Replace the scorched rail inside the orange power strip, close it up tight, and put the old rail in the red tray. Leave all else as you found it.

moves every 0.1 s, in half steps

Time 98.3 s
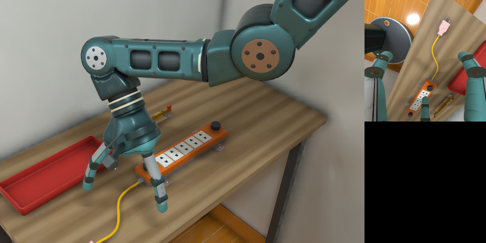C538 R481653399500600500435500576148t500416653i573542653m427542653e530576394

hold
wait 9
B505500500
B518500500
B531500500
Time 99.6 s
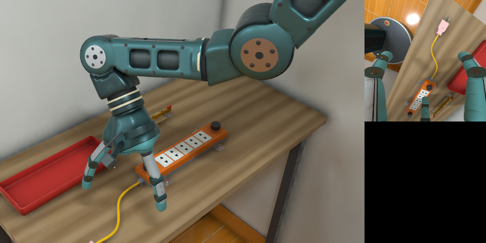C538 R480653400500600501435499576148t500416653i573542653m427542653e528577396

B534500500
B525500500
hold
hold
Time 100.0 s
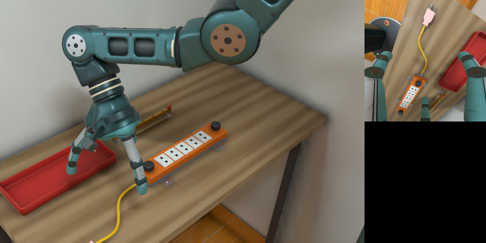C538 R471654411501600499435501576148t500416653i573542653m427542653e521576403

hold
hold
hold
hold
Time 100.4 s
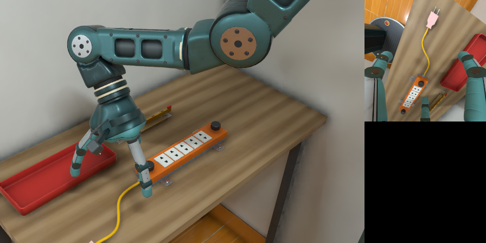C538 R474653408500600501435499576148t500416653i573542653m427542653e522577403

hold
hold
hold
R512492505502524508500t500502500i498499500m502499500
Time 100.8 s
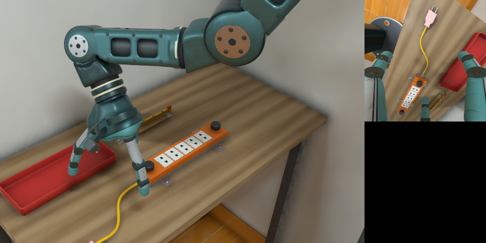C538 R473653409500600500435500576148t500416653i573542653m427542653e522576403

R516490523503550512500t500508500i493496500m507496500
R523492540503578505500t500512500i490494500m510494500
R523492548503594495500t500511500i490494500m510494500
R527496549502604493500t500508500i491495500m509495500
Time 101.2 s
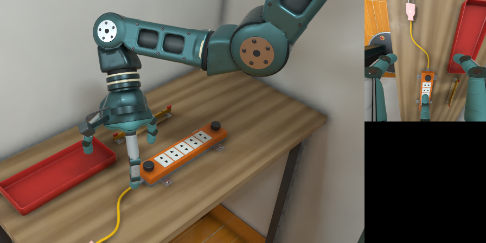C538 R477651415498600503478496597129t500427653i563536653m437536653e533581403

R528498546503606497500t500505500i491495500m509495500
R530502544506606499500t500505500i491495500m509495500
R528504546506604499500t500506500i491495500m509495500
R526510545506600499500t500507500i491495500m509495500
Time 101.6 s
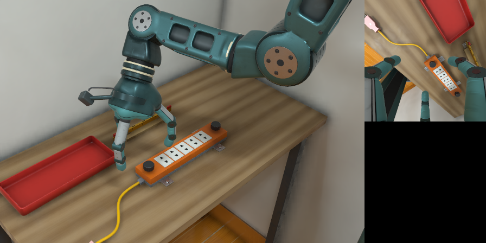C538 R483651425504600505550493586108t500434653i553530653m447530653e544584401

R525512543505594497500t500508500i490494500m510494500
R519512534503576497500t500508500i490494500m510494500
R515510527503558497500t500508500i496498500m504498500
R511508518503538497500t500508500i496498500m504498500
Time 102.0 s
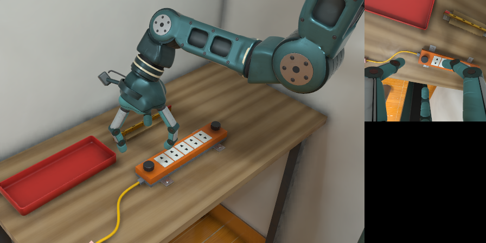C538 R487654432509600504588490547086t500444653i542524653m458524653e550586399

R507506511501524498500t500508500i497498500m503498500
R504504507502514500500t500499500i499500500m501500500
R503504503500508500500t500503499i494496499m506496499
Rt500502500i499499500m501499500
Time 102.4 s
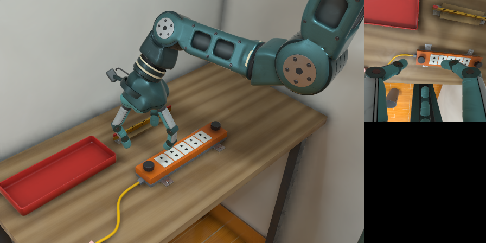C538 R488655434510599504593489535080t500448653i540523653m460523653e550586398

Rt500505500
Rt500501500i499500500m501500500
Rt500503500i501501500m499501500
R500504500t500503500i497498500m503498500
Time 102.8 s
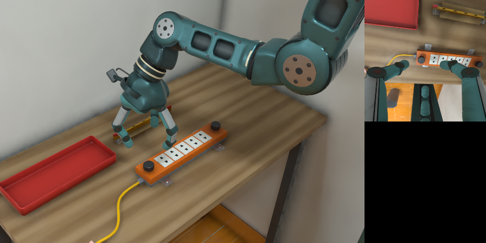C538 R488655434510599503593489535074t500453653i539522653m461522653e550586398

R500524498t500509500i493496500m507496500
R497546495502498500500t500512500i489494500m511494500
R496560491t500512500i489494500m511494500
R496562493500498502500t500512500i495497500m505497500
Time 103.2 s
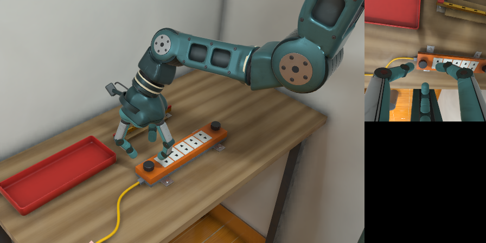C538 R487664433511599504593489535050t500466653i528516653m472516653e549585399

R499556494t500505500i495497500m505497500
R500548498t500501500i498499500m502499500
R500534500t500503499i493496498m507496498
R502522500t500502500i498499500m501499500
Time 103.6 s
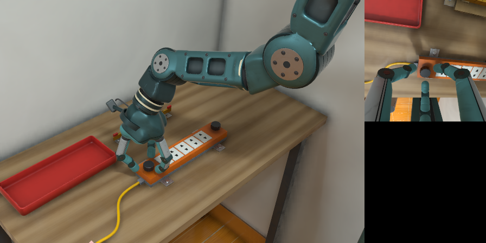C538 R487673432510599504593489536039t500470652i524514652m476514652e546585401

R500510500t500504499i496498499m504498499
Rt500500501i502501501m499501501
hold
Rt500499500
Rt500503500i498499500m502499500
R502500500500496500500t500509500i492495500m507496500
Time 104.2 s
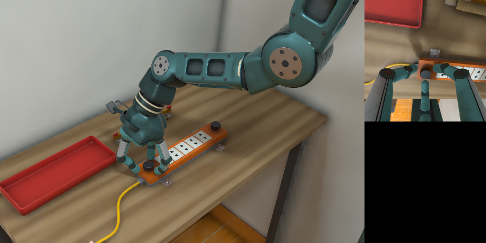C538 R487674432510599504593490536039t500472653i524514653m476514653e546585402

R502500500500494500500t500512500i489494500m510494500
R500500502500492500500t500504498i495497498m506497498
R500500502500482500500t500513494i484491492m517490492
R500500500500442498500t500521489i475485483m525485483
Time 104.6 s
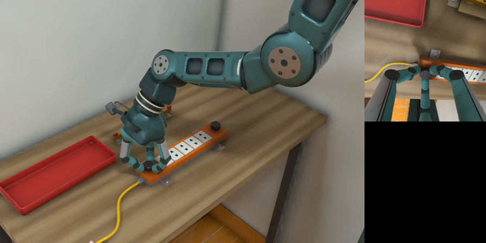C538 R488674432509599505590490542020t500481651i516509651m485509651e545584402

R500498500500402498500t500520490i477487485m523487485
R500498500500382500500t500518491i478487486m522487486
R500498500500376500500t500520489i475485483m524486483
R500498500500376500500t500522487i472484480m527484480
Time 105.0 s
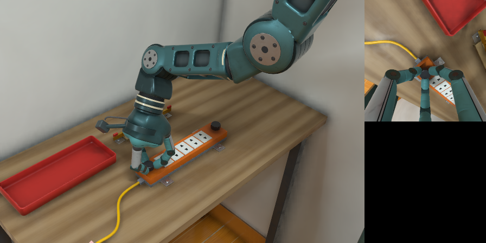C538 R488674432504599510537489592017t500483651i515509651m486508651e537582408

R500498500500376500500t500524487i471483479m528483479
R500498500500376500500
R500498500500376498500t500523487
R500498500501376498500
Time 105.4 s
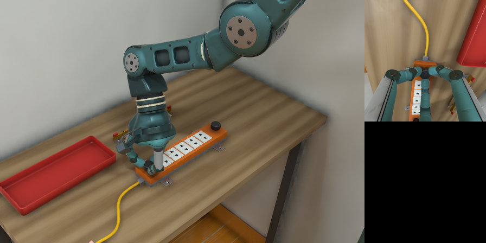C538 R488674433494599509453489588017t500483651i515509651m486508651e528577413

R500498500502376500500
R500498500500376500500
R500498500500374500500
R500498500502374500500
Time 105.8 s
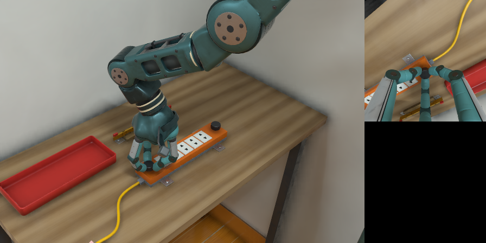C538 R488674433489599501403489521017t500483651i515509651m486508651e524576411

R500498500502376500500
R500498500502376501500
R500498500502376501500
R500498498502374501500
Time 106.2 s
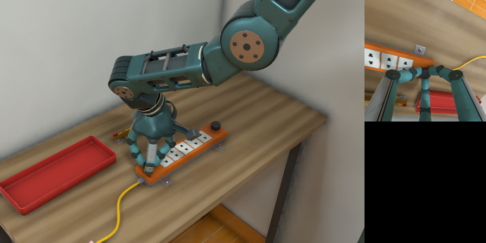C538 R487674433492599492421489440017t500483651i515508651m486508651e530580404

R500498498502374501500
R500498498500374502500
R500498498500376502500
R501498498500380502500
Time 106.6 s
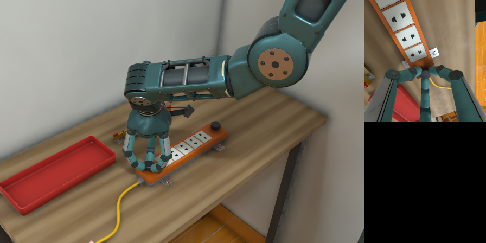C538 R487674433501599488495489401017t500483651i515508651m486508651e540584399

R501498498500384502500
R501498498500396502500
R502498500500408502500
R502498500501416504500
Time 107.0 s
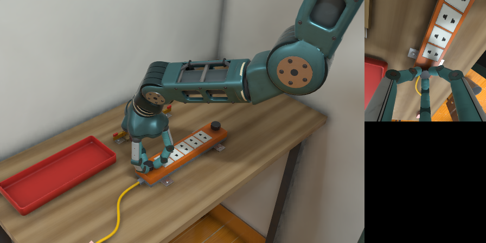C538 R487674432508599492563488423017t500483651i515508651m486508651e547585398

R500498500501442504500
R500498500500474502500
hold
hold
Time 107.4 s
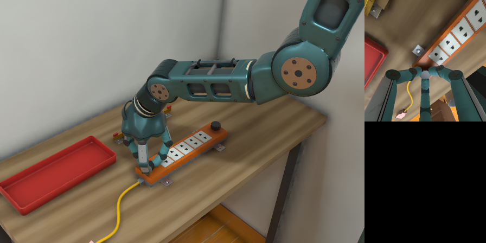C538 R487674432509599495581489442017t500483651i515508651m486508651e548585397

R500498502498508500500t500520489i475485483m524485483
R502498501498520500500t500509496i489493494m511493494
R502498501500546500500t500499500i500500501m500500501
R502498500500568500500t500499500i501501500m499500500
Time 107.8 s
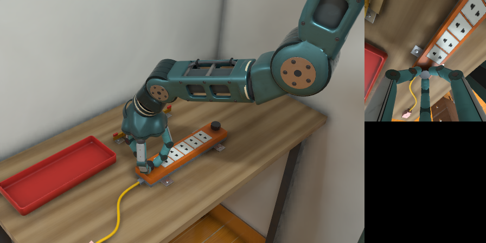C538 R487674432508599492571489431019t500482651i515509652m485509652e548585397

R502500500500584500500t500499500i501501500m499501500
R502502500500598500500t500499499i502501499m499501499
R500500500500610500500t500499499
R500500500500618500500
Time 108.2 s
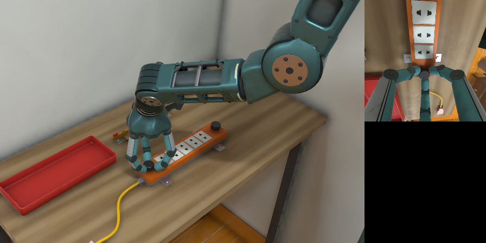C538 R488674432502599489514489402024t500479651i517510651m483510652e543584398

R500498500502622500500m500500499
R500500500502622500500
R500500500500622500500t500501500
R500500500498622500500
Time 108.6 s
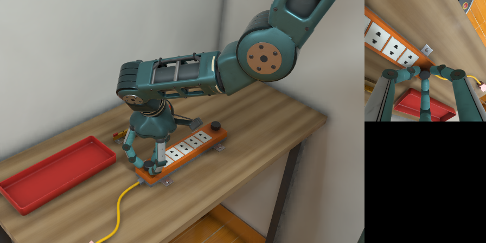C538 R488674432492599492435489425024t500479651i518510651m483510651e533581402

R500498500498622499500
R500498500500622498500
R500498500500622498500
R501500498500622500500
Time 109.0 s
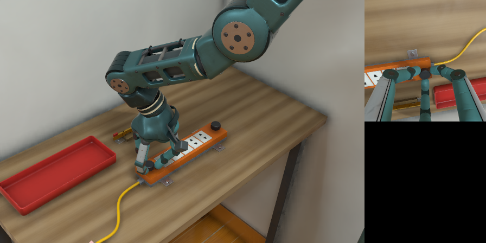C538 R488674432489599500401489501024t500480651i518510651m483510651e525577408

R500500500500622500500
R500500500500622500500
R500498500498620500500
R500500500498620500500
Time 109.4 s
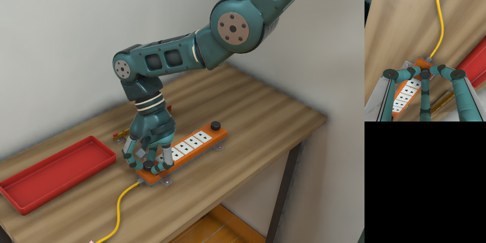C538 R488674432493599509436489576024t500480651i518510651m483510651e526576412

R498500500500622500500i501500500m499500500
R498500500500622500500t500499501m499501501
R500500500500622502500
R500500500500622502500t500498501i501501501m498501501
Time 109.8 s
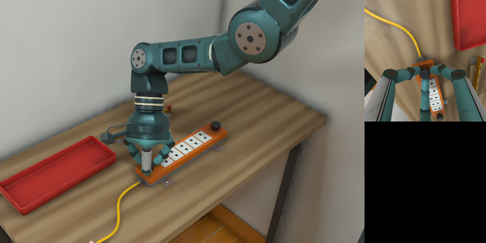C538 R487674433502599511515489598026t500479652i518511651m482511651e534580410

R500500500500622500500i502501501
R500500500500620500500t500498501m498501501
R500502500500620502500
R500502500500618502500
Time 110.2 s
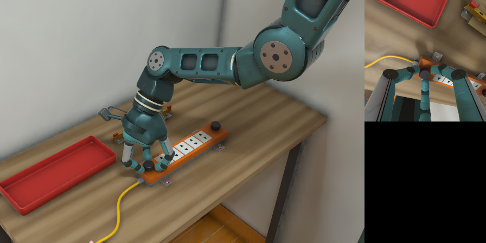C538 R487674433510599506584489553029t500477653i520511652m480512652e543584404

R500500500500612502500t500499500
R500500500500602500500
R500500500500592500500
R498500500500582502500
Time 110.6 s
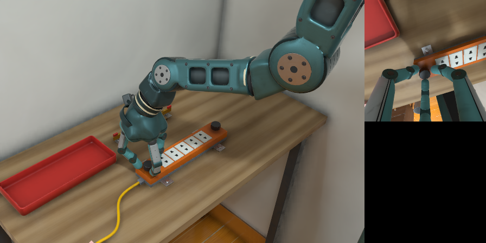C538 R488674433511599498598489483030t500476653i520512652m480512653e548585399

R498498500500554502500
R500500498500524500500
hold
hold
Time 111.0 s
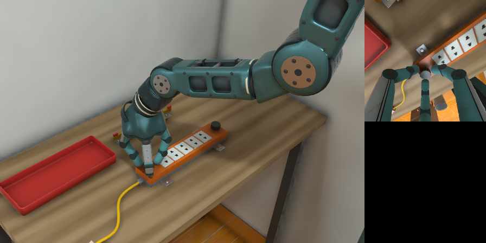C538 R487674432510599496591489460030t500476653i520512652m480512653e549586398

R500500500500498500500t500502500i499499500m502499500
R502500500500496500500t500505500i496498500m505497500
R502500500500490500500t500505500
R502500500500482500500t500505500i496498500m505497500
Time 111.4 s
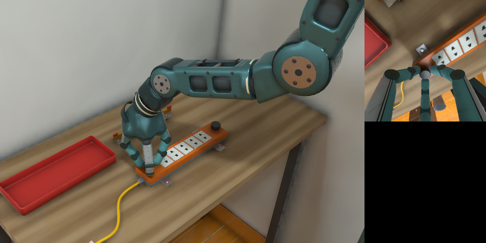C538 R487674432510599496592489463023t500480653i518510652m483510653e549586398

R500500500500458500500t500501500i496498500
R500500500500434500500t500506497i494496497m507496496
R500500498500416500500t500512494i487492492m515491491
R502500500500402500500t500517491i481489488m520488487
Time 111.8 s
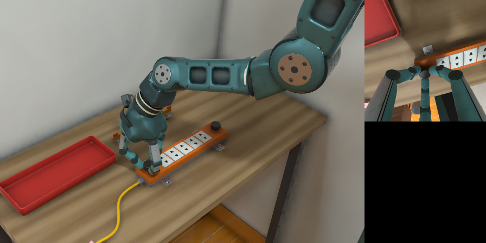C538 R488674432511599501599489502019t500481652i515509652m485508652e548585399

R500500500500390500500t500512494i487492492m514492492
R500498500500382500500t500513494i485491492m515491491
R500498500500378500500t500514493i483490490m517490489
R500498500500378500500t500515493i482490489m518489489
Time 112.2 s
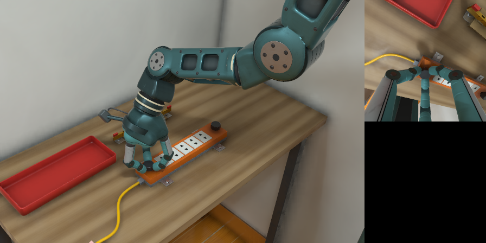C538 R488674432507599508567489573018t500482652i515509652m486508652e541583405

R500498500500378500500
R500498500500378500500
R502498500500376498500
R502498500500378498500
